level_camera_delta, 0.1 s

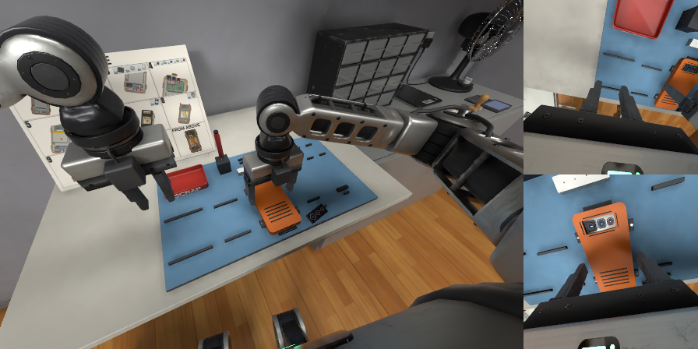R 22 359 272, 0 100 0, 91 0 41, 88. L -182 267 191, 0 100 0, 91 0 40, 32. Base. Head -15 47. Camera 406, 0 74 68, 100 0 0

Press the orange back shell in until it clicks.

R500500500500500500466 L500500500500500500500 B500500500 E499500
